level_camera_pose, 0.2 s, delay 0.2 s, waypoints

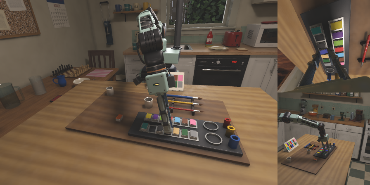R 87 325 392, 19 95 -26, 28 20 94, 31. Base. Camera 383, -2 45 89, 100 4 0
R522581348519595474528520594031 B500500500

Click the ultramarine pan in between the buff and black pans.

R522581348519595474528520594037
